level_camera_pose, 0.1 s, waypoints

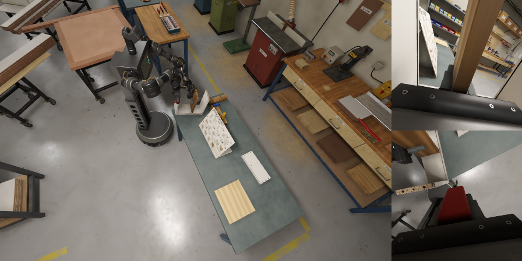R -121 1143 937, -1 100 0, 18 1 -98, 42. L 29 1395 1089, 16 0 -99, -96 -22 -15, 16. Base. Camera 1575, 3 88 48, 100 -4 0
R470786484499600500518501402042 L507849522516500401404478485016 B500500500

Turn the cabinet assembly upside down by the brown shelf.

R469785484500600501519501402032 L505842522514499401421440489000
